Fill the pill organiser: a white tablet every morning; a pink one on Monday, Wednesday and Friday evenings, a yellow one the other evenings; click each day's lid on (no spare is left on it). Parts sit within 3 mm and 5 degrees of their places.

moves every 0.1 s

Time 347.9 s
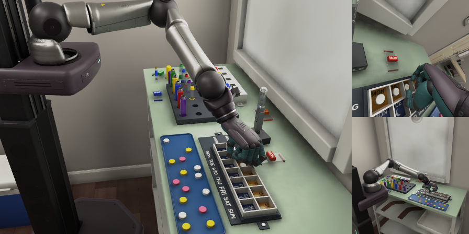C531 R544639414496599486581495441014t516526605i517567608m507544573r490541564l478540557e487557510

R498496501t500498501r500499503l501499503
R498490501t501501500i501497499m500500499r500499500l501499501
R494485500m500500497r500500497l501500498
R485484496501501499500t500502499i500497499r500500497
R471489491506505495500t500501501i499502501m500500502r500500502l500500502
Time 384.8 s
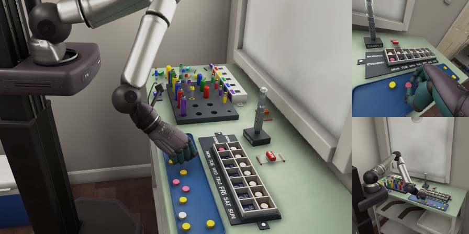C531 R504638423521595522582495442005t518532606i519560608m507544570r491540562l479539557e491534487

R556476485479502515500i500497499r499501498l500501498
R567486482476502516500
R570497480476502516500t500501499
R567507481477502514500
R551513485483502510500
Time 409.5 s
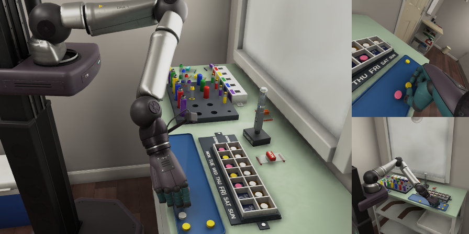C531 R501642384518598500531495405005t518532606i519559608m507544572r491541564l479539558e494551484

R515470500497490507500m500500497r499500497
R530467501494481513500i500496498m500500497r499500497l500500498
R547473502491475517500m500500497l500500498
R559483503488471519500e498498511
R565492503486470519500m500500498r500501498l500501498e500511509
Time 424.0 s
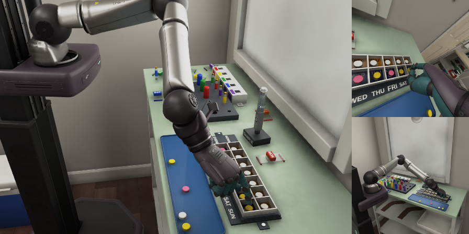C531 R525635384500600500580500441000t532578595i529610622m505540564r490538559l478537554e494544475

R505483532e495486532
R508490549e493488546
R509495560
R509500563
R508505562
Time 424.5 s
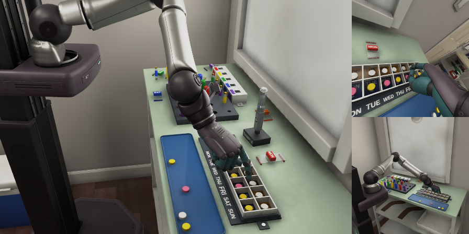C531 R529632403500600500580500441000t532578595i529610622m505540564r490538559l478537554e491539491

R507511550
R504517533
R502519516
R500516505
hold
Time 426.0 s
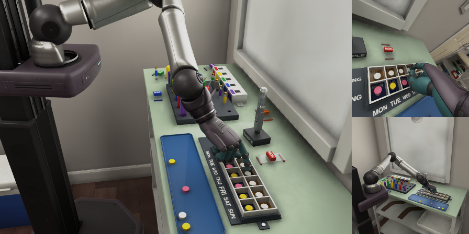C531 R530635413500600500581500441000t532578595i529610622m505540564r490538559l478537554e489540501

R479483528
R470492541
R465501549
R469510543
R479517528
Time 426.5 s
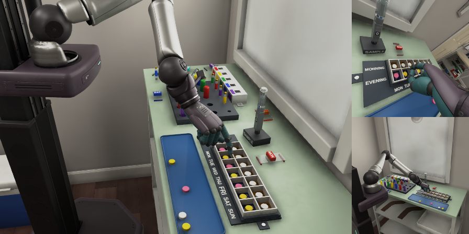C531 R520633429500600500581500441000t532578595i529610622m505540564r490538559l478537554e481535514

R488519513
R495515504
R498510500
hold
R499502498
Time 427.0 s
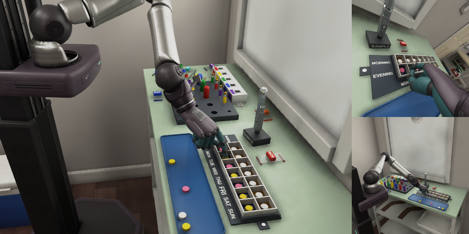C531 R518638431500600500581500441000t532578595i529610622m505540564r490538559l478537554e481540517

hold
hold
R499500498
R498498498
R498494499i499500500
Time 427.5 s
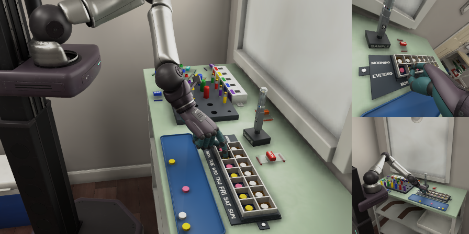C531 R518638430500600500581500441000t532578595i529610621m505540564r490538559l478537554e481540517

R498488500
R499481503
R497482512
R495490527
R494502532i501500500
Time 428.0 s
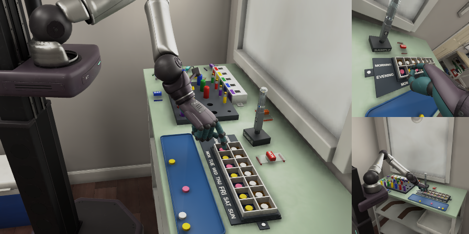C531 R518633435500600500581500441000t532578595i528610621m505540564r490538559l478537554e478534519

R496513526
R497517514
R498515505
R499509500
hold
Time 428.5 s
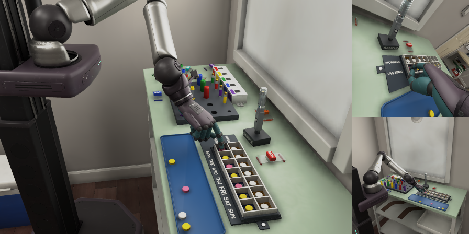C531 R517638440500600500581500441000t532578595i529610621m505540564r490538559l478537554e475538525

R499501498
hold
hold
R499500498i499499500
R499498498
R499495499
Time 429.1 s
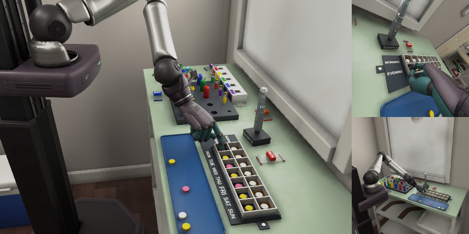C531 R517638440500600500581500441000t532578595i529610621m505540564r490538559l478537554e476538525

R499493499
hold
hold
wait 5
R499499498
hold
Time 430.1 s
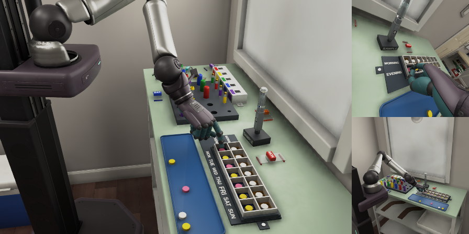C531 R517636440500600500581500441000t532578595i528609621m505540564r490538559l478537554e475536524

hold
hold
R499500499
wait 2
R501492499
R505485500
R518487503
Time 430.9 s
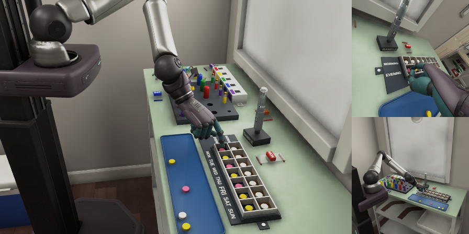C531 R518635439500600500580500441000t532578595i528609621m505540564r490538559l478537554e475535524

R529496505
R527508505
R518515503
R507515501
R502511500
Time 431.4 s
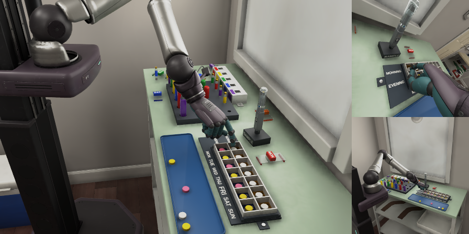C531 R526637441500600500581501441000t532578595i528609621m505540564r490538559l478537554e476534522

hold
R500503499
R501501499i500501500
hold
R501500498i501500500
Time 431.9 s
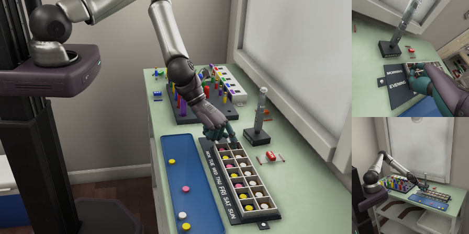C531 R526638441500600500581500441000t532578595i528611621m505540564r490538559l478537554e477536522

hold
R499496498
R499492499
R499483498
R500477494
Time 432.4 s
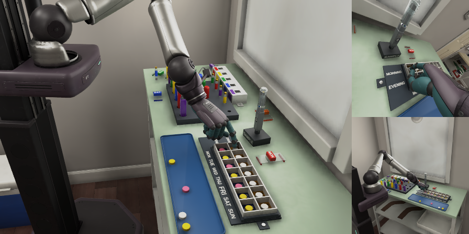C531 R527636441500600500581500441000t532578595i529610621m505540564r490538559l478537554e477534521

R503476478
R506480460i499500500
R509487445
R511493437
R511496434
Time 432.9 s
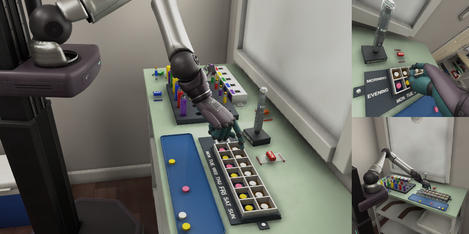C531 R529630427500600500580500441000t532578595i528610621m505540564r490538559l478537554e482530510

R511498434
R509499442
R507499452
R504500468
R502500482
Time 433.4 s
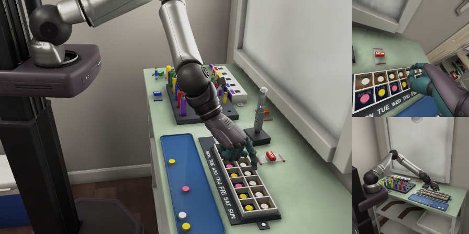C531 R533629406500600501581501441000t532578595i528610621m505540564r490538559l478537554e489533492

hold
hold
hold
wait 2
R497500510
R495500522
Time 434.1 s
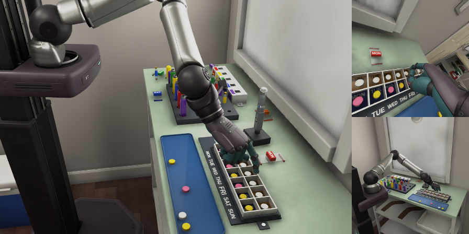C531 R533629404500600500580500441000t532578595i528610621m505540564r490538559l478537554e489533491

R492501539
R489502553
R487503562
R486504566
R486507565
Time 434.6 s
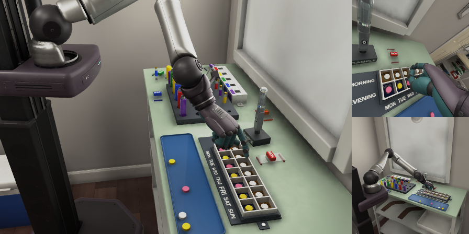C531 R530630423500600500580500441000t532578595i528610621m505540564r490538559l478537554e483530506

R487511561
R490517544
R493520526
R496519510500500500500
R498514503
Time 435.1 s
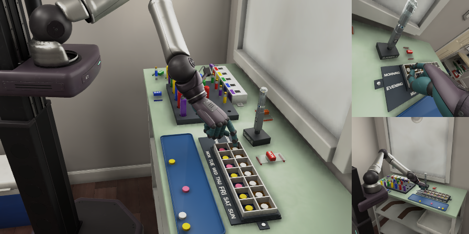C531 R527636440500600500580500441000t532578595i528610621m505540564r490538559l478537554e477532519

R499508501
R499504501
R499501501
hold
Ri501499501
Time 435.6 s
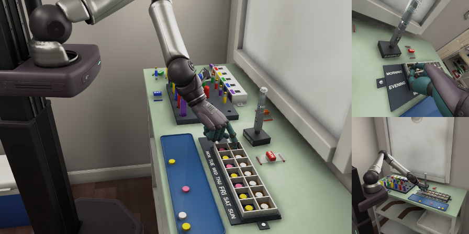C531 R527638441500600500581500441000t532578595i528611621m505540564r490538559l478537554e477535520

R498500500
R498496500i501498501
R499491499
R500482497i501499500
R501474493i500499500
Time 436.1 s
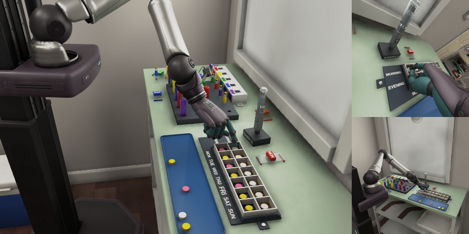C531 R527635440500600500581500441000t532578595i530609622m505540564r490538559l478537554e477532520

R503475484i499500500
R506481476
R506489478
R504494484
hold
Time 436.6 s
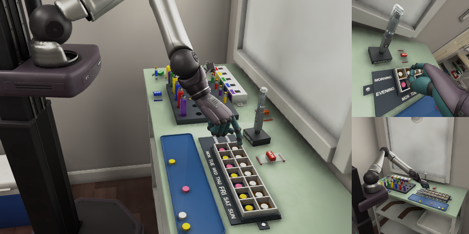C531 R529630434500600500581500441000t532578595i528609622m505540564r490538559l478537554e478526514

hold
hold
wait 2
R497507494
R495515490
R495522489
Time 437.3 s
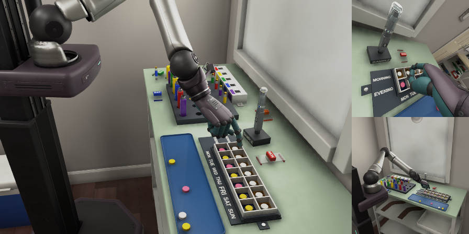C531 R528631433500600500581500441000t532578595i528609622m505540564r490538559l478537554e479528513

R496524492
R498519496
R499513498
R499507499
R500503500
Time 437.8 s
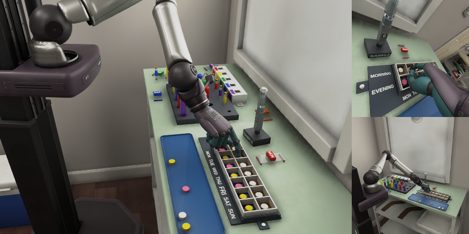C531 R528638431500600500581500441000t532578595i528609622m505540564r490538559l478537554e482535513

R500501501
hold
Ri501500500
hold
R499497500
